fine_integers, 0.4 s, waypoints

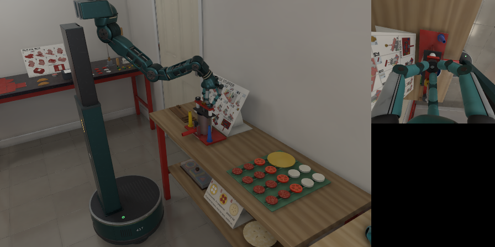R 476 -422 236, -1 1 -100, -93 37 1, 22, tips 0 -19 152, 17 10 152, -17 10 152. Base. Camera -345 -1714 906, 40 79 -46, 88 -48 -5
47588,-42234,23567,17678,-25961,-138,2201,0,-1914,15208,1678,969,15204,-1680,970,15205,0,0,0

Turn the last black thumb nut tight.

47809,-42216,23992,17615,-25994,15,2235,0,-1917,15310,1666,935,15271,-1698,1017,15292,3,0,-1
